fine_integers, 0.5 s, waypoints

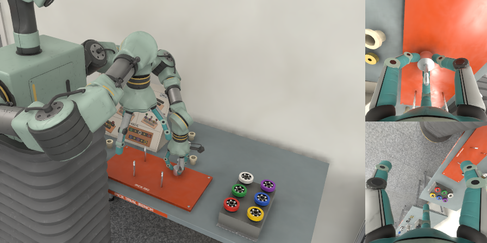R 383 15 445, 0 0 -100, 0 100 0, 142, tips 0 -82 147, 71 41 147, -71 41 147. L 322 399 41, 0 -1 -100, 71 -70 0, 30, tips 0 22 146, 21 -11 146, -20 -11 146. Base. Camera 830 -643 971, -37 77 -52, 88 47 6
38319,1514,44492,-42,-31380,14,14210,0,-8181,14669,7069,4080,14675,-7069,4080,14675,32188,39920,4125,28921,12144,-22,2992,0,2240,14607,2100,-1084,14592,-1996,-1114,14570,0,0,0

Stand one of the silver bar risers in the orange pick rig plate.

38324,1507,44492,-44,-31382,13,14210,0,-8180,14669,7068,4079,14675,-7068,4079,14675,32211,39921,4987,28925,12137,-3,3940,0,2785,14616,2551,-1366,14621,-2366,-1356,14585,1,3,-2
